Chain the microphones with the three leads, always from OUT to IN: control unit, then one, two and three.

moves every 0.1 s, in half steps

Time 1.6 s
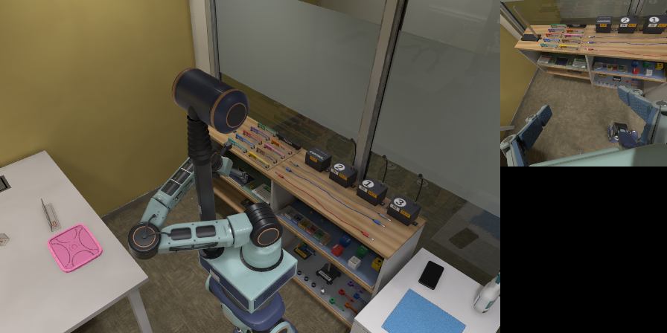C539 R476756547522580555593500462138e421721434

hold
Re504484493
Re509464484
Re515450481
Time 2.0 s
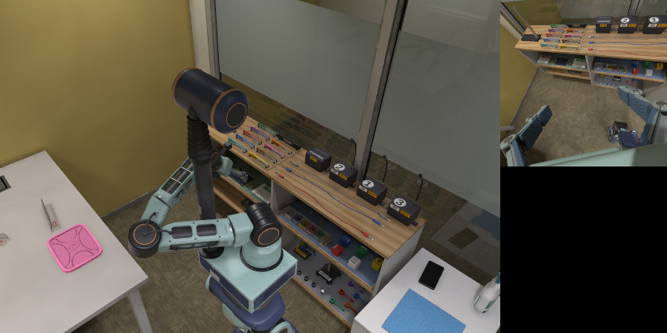C539 R476756547522580555593500462138e422717433

Re514458485
hold
hold
hold
B501501500
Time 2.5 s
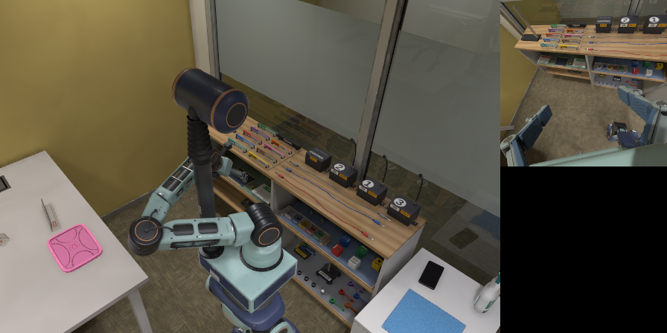C539 R476756547522580555593500462138e424712431

B504506500
B509512500
B514518500
B518523500
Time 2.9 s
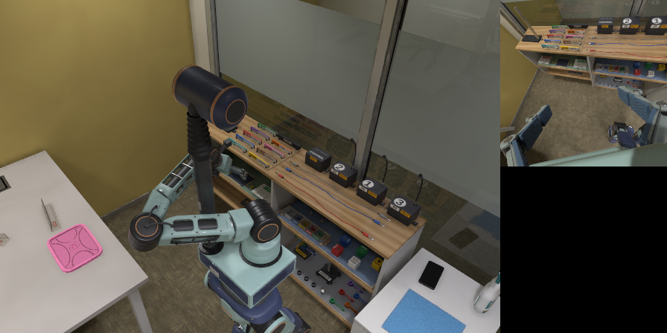C539 R475756553522580555593500462138e423712436

B521528500
B523532500
B524534500
B526535500
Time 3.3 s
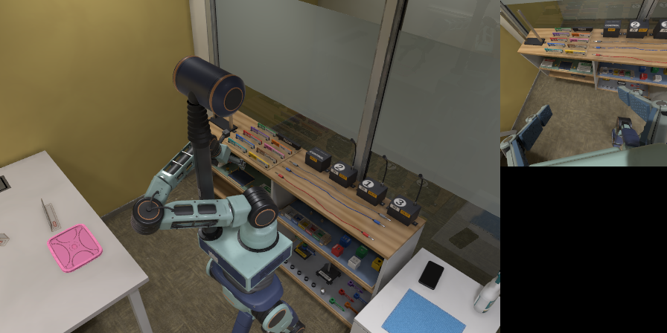C539 R473756569522580555593500462138e421712453

B526535500
B525533501
B523531501
B520527500
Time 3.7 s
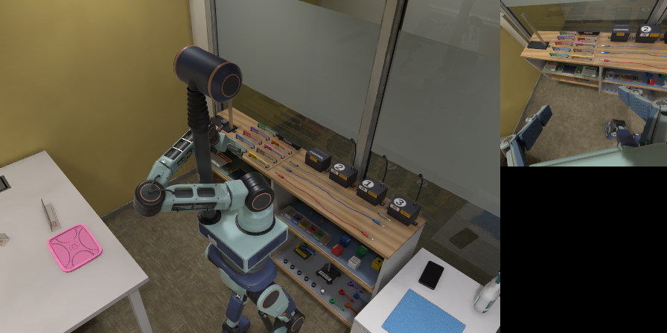C539 R471756588522580555593500462138e419712471

B517523500
B513518500
B509512500
hold
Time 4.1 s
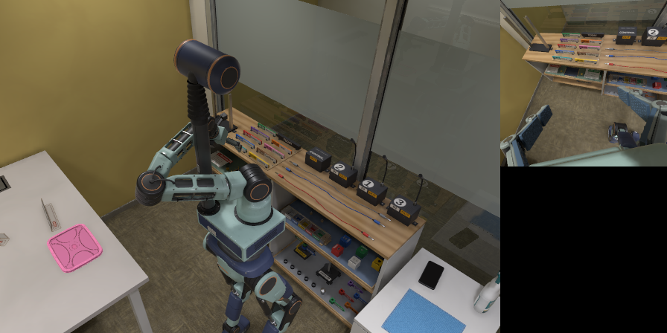C539 R469756598522581555593500462138e417712481

hold
hold
hold
hold
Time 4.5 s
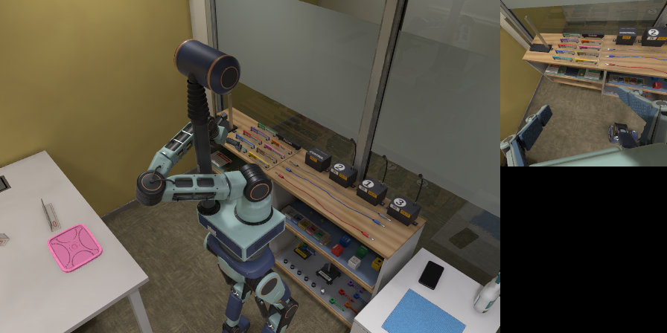C539 R469756598522580555593500462138e417712481

R500502500
R500508500e500508500
R500520500e500522500
R500534500e500534500
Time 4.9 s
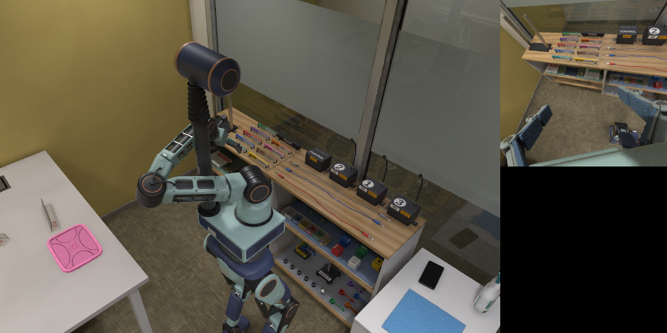C539 R470760598522580555593500462138e417714481

R500544500e500542500
R500554500e500546500
R500548500e500544500
R500540500e500540500
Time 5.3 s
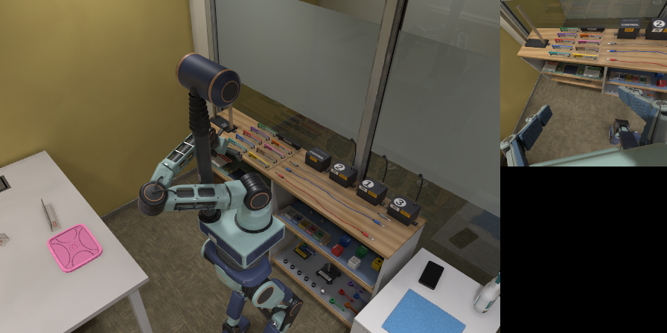C539 R470770598522580555593500462138e417724481

R500538500e500538500
R500538500e500538500
R500538500e500538500
R500538500e500538500
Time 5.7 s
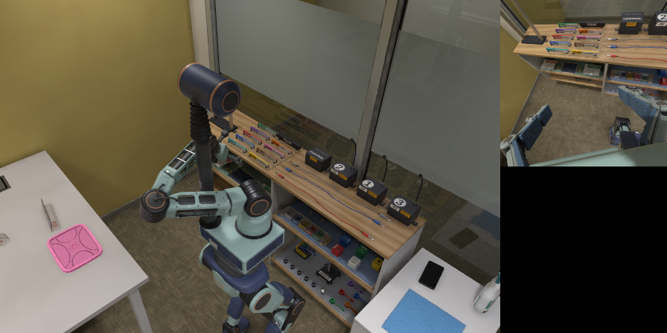C539 R470779598522580555593500462138e417732481

R500538500e500538500
R500538500e500538500
R500536500e500538500
R500540500e500540500
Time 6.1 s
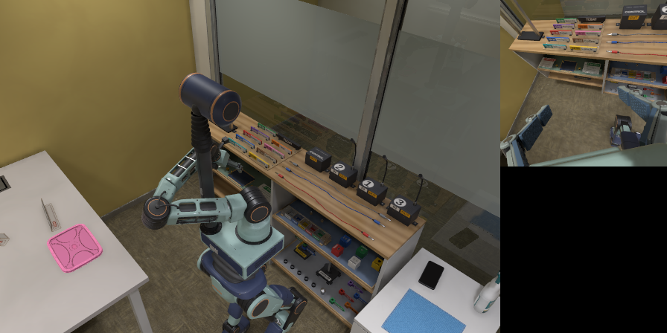C539 R470787598522580555593500462138e417741481

R500538500e500540500
R500538500e500540500
R500530500e501536501
R500520500e501528501
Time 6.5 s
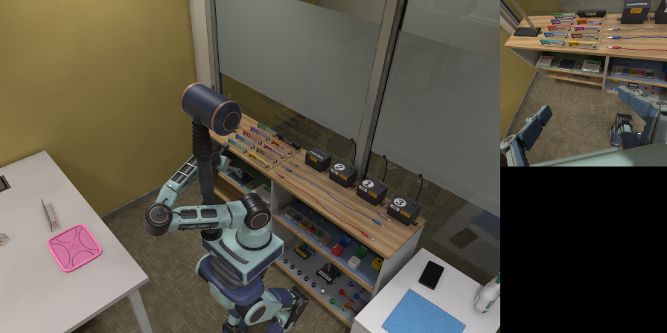C539 R470794598522580555593500462138e417749481

hold
hold
hold
hold
hold
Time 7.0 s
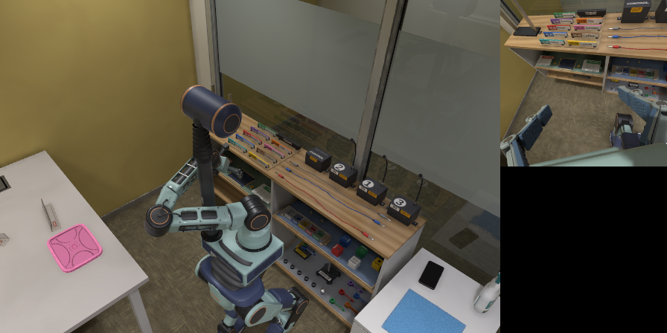C539 R470795598522580555593500462138e417751481

E503500
E519500
E545500
E577500
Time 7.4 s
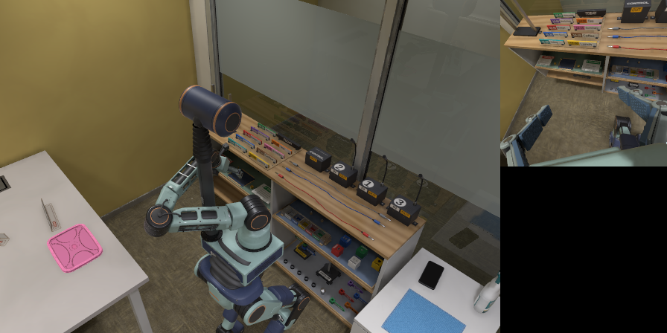C539 R470795598522580555593500462138e417751481

E607500
E632500
E649500
E656500
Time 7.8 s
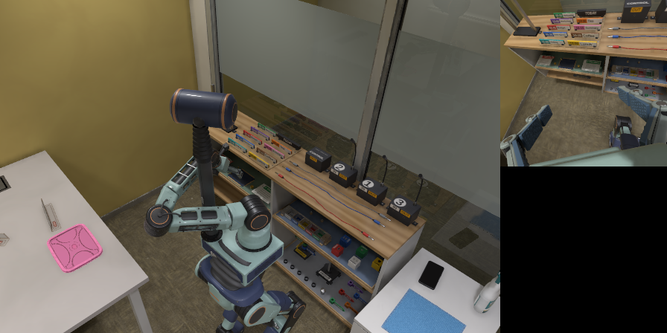C539 R470795598522580555593500462138e417751481

E653500
E639500
E617500
E587500
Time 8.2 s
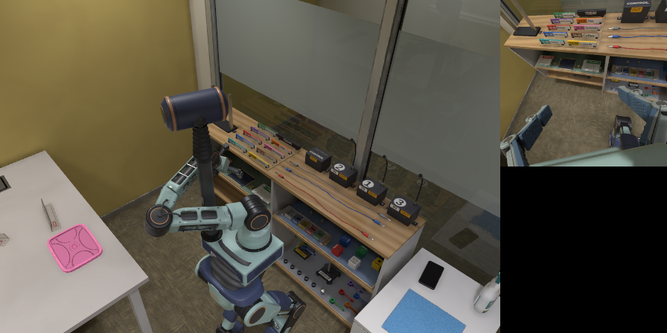C539 R470795598522580555593500462138e417751481

E553500
hold
hold
hold
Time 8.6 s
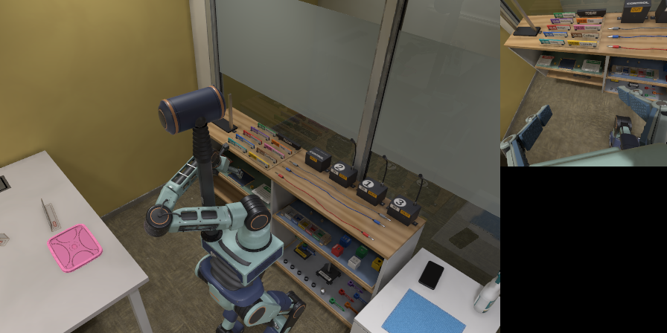C539 R470795598522580555593500462138e417751481

hold
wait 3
R489506498496496500500
R459522493486488500500
R419540482470476502500
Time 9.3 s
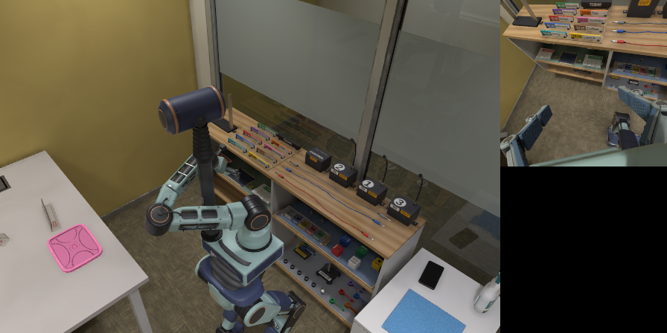C539 R464798597519584550595498468138e418749481

R378554460456464503500
R346560433445452505500
R327554404438442508500
R322534374432434509500
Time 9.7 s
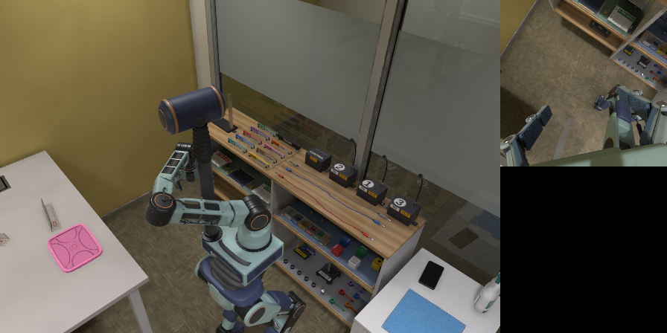C539 R430810580505599515600494507138e421737482

R331508352434432510500
R354482345440436512500
R386464359449442513500
R418458383459452509500
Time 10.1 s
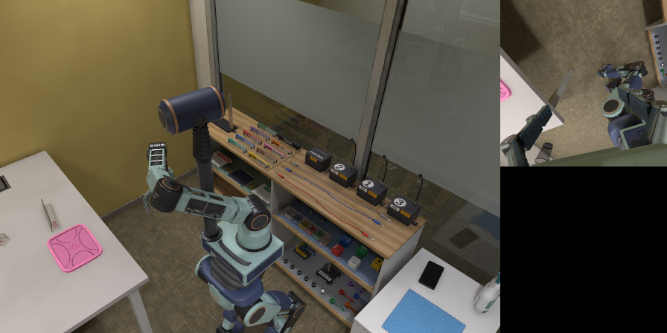C539 R402806549502597475586511550138e428723485

R450464418471468508500
R476480459485484505500
hold
R498500499
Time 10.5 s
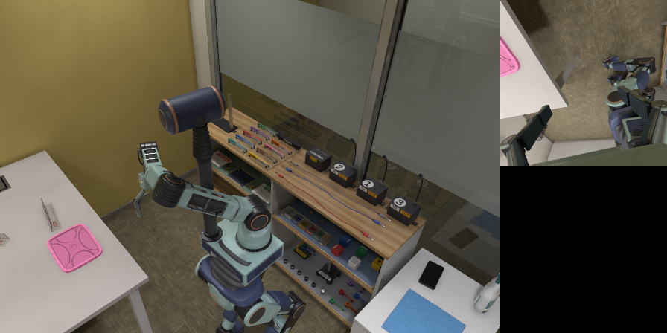C539 R397803541504594466580517557138e430719486

hold
R500500500499500502500
hold
R497500493497498501500
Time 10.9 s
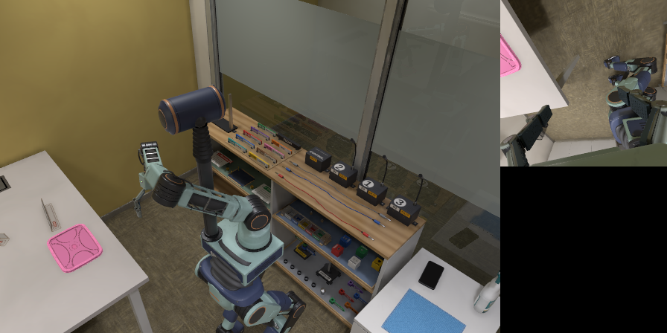C539 R397803541503594465580519557138e430719487

R490498479494492501500
R482496465491486504500e509486501
R475494446490480505500e515478502
R469490430486474507500e518474502
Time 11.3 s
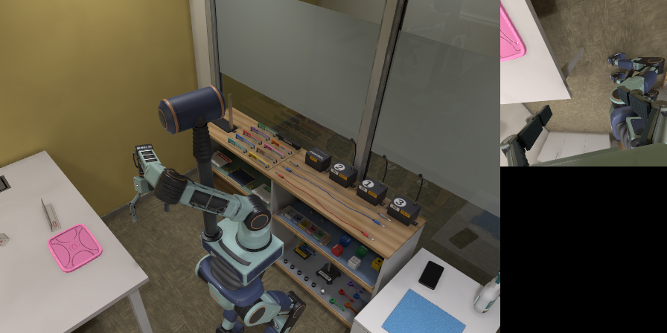C539 R393802531505591459572525565138e432716487

R464484411483468508500e520472506
R462474395479462510500e525468506
R463462379477456514500e528466508
R464448363474450519500e534462510
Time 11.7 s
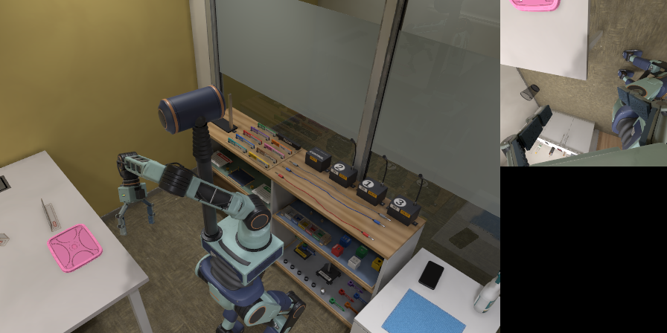C539 R385796507512584448547542578138e437710488

R473430350473448521500e538460510
R485412338471444524500e544458509
R497396334473442528500e547458511
R509382333473438530500e549458512
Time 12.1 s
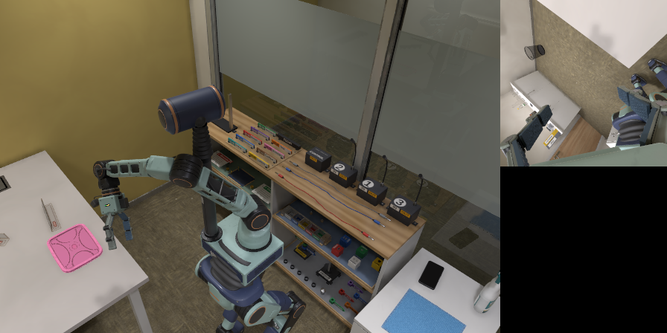C539 R382776472523576439502562578138e447701490

R522374346480438532500e545464512
R531370358486440534500e541470510
R539366373491442537500e537474509
R545360384491446540500e537476509
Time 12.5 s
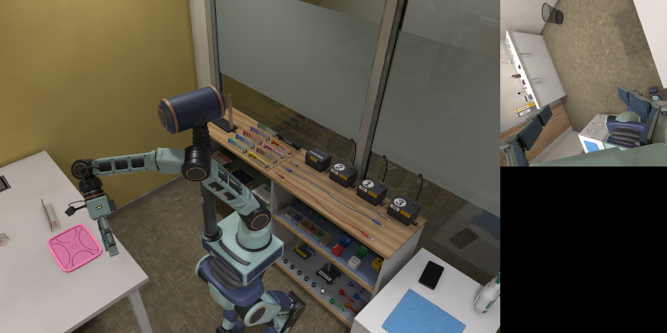C539 R389748443530578445453563562138e455694491

R555354395492450542500e538478508
R566352407489456543500e540478509
R572354420488460542500e540480509
R576360437486464541500e535482508
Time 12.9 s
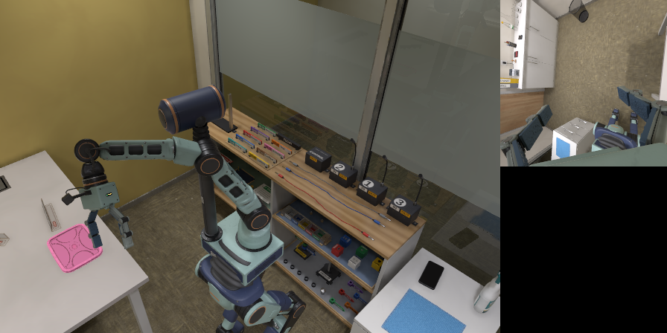C539 R403716423522583448418545536138e463690493

R578368448487470539500e535484508
R578378460487474535500e532484509
R574390469486478529500e529486507
R566406478487482525500e526490507
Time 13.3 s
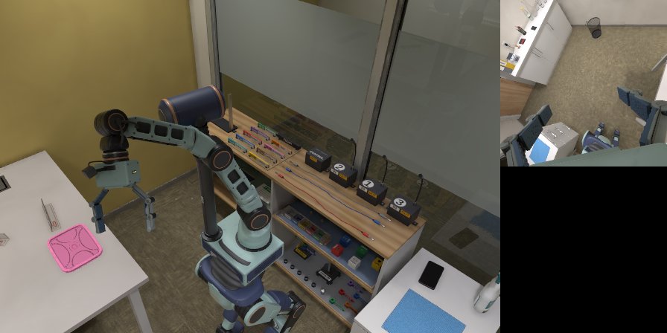C539 R420690415511582443404524516138e470687494

R558422487489486521500e522492507
R548438492489488517500e518494505
R535456497492492512500e514496504
R521474497496494507500
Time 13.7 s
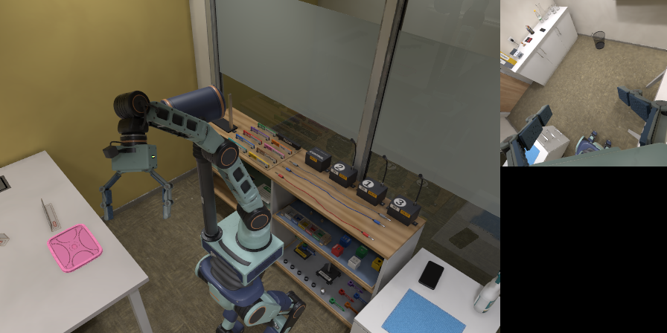C539 R429678414505579439401513508138e475685495

R508488498
R501498498498500499500
hold
hold
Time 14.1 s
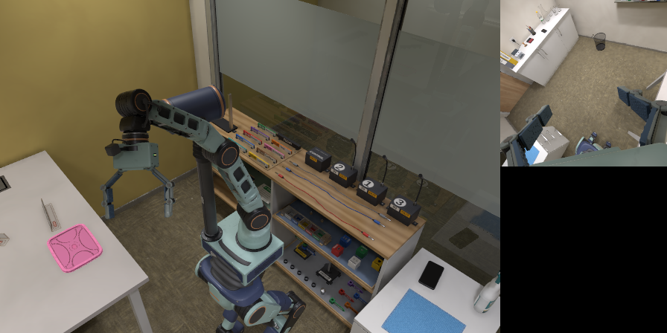C539 R430677414505579438401513507138e475685495

hold
R499496502499500502500
R499484509498504503500
R500464522493510507500
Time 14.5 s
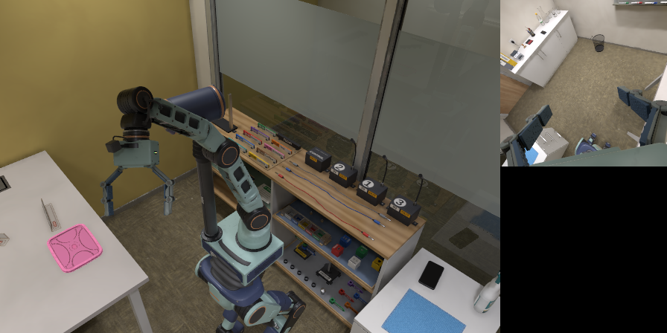C539 R429675415503578437401511509138e475685495

R502442534488518511500
R508420548483524515500
R513400558480528520500
R523386572475532524500
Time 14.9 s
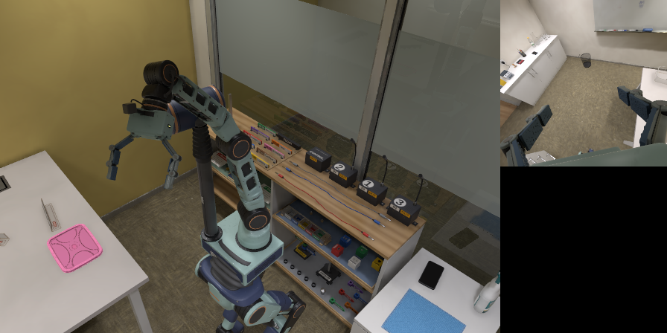C539 R431656426481568429404501527138e485682501

R534374584471534527500
R550366596467536529500
R565366603466536531500e605500541
R581372604466534531500e603506540
